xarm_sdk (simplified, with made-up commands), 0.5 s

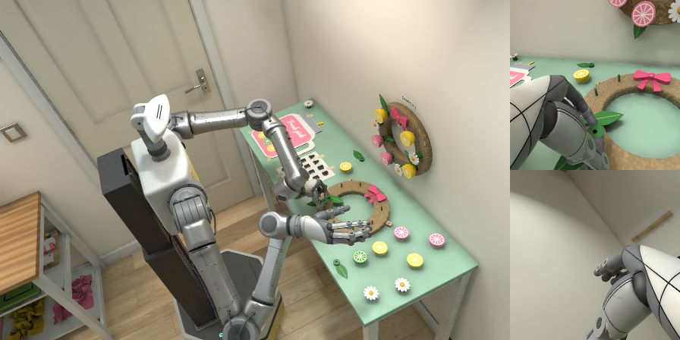R 480 -543 425, 99 -10 -8, -7 -93 36, 104, tips 9 -10 133, 25 112 135, 7 113 135, -11 113 131. L 554 -186 65, 30 -27 -91, -73 -68 -4, 9, tips 17 -32 122, 18 -67 124, 7 -48 72, -11 -45 63. Base. Camera 155 -1114 1301, 13 71 -70, 90 -37 -21
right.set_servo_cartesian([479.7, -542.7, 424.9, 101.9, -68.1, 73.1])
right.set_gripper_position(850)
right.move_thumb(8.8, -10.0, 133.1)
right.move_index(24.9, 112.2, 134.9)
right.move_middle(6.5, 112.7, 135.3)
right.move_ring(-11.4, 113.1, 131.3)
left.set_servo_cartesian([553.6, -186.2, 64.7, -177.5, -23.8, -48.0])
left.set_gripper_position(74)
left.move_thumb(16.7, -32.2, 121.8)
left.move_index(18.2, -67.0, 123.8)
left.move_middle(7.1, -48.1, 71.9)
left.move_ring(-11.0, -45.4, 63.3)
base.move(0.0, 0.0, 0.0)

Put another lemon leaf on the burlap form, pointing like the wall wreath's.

right.set_servo_cartesian([480.0, -542.3, 424.9, 101.7, -68.0, 73.3])
left.set_servo_cartesian([543.7, -198.8, 53.5, -177.8, -24.1, -48.9])
left.set_gripper_position(0)
left.move_thumb(16.7, -35.6, 120.9)
left.move_index(18.4, -63.6, 122.5)
left.move_middle(7.1, -48.1, 72.0)
left.move_ring(-11.0, -45.4, 63.4)
base.move(0.1, 0.2, 0.0)
